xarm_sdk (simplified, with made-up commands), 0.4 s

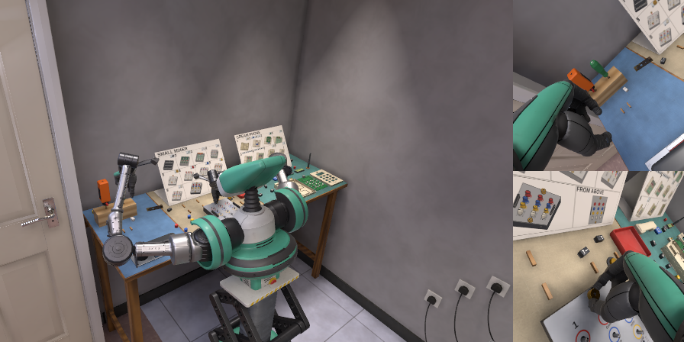R 543 -155 49, 1 3 -100, 55 -83 -2, 5, tips 13 33 124, 16 60 125, 7 46 63, -10 43 56, -22 42 51. L 472 329 291, 0 0 -100, -99 17 0, 18, tips 15 -24 125, 15 -70 125, 7 -43 74, -10 -40 66, -21 -39 60. Base. Camera -785 764 1065, 66 -60 -45, -63 -77 8
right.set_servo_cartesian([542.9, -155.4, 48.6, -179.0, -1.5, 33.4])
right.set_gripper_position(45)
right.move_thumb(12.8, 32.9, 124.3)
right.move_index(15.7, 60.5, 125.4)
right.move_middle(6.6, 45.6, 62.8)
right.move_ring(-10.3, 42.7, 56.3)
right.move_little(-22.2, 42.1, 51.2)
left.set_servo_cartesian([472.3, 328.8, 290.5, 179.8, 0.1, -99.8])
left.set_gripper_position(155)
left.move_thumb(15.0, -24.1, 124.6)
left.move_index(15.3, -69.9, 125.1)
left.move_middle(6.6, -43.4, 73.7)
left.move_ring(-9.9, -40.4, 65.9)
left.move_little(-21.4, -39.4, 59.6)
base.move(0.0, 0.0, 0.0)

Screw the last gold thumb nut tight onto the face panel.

right.set_servo_cartesian([542.4, -154.8, 46.7, -178.8, 0.1, -18.0])
right.set_gripper_position(0)
right.move_thumb(17.4, 45.4, 120.5)
right.move_index(17.2, 50.2, 122.1)
right.move_middle(6.5, 45.6, 62.7)
right.move_ring(-10.4, 42.9, 56.1)
right.move_little(-21.6, 41.7, 51.3)
left.set_servo_cartesian([472.3, 329.1, 290.5, 179.8, 0.0, -99.8])
left.set_gripper_position(156)
left.move_thumb(14.9, -24.2, 124.6)
left.move_index(15.1, -69.7, 125.0)
left.move_middle(6.5, -43.5, 73.9)
left.move_ring(-9.9, -40.6, 65.7)
left.move_little(-21.2, -39.4, 59.6)
base.move(0.1, 0.0, 0.0)
